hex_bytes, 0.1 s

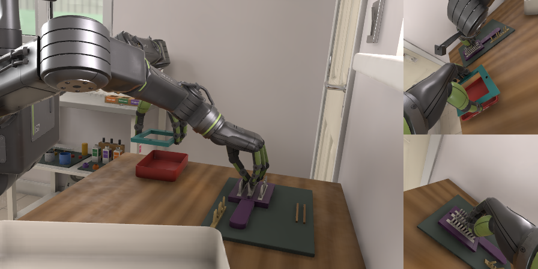R 129 286 812, 28 96 5, 96 -27 -7, 0, tips 16 40 124, 21 54 125, 4 52 125, -12 47 121, -28 50 109. L -88 236 914, 0 100 0, -97 0 26, 83, tips 15 1 125, 21 -97 126, 4 -97 125, -13 -97 122, -28 -93 107. Base. Camera 1137, 2 24 97, 100 -7 0

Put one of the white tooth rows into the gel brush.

7FE7F780182E81880AFFF80080080080080080080080080080080080080080080080080080080080080048B800800800800800800800800800800800800800800800800800800
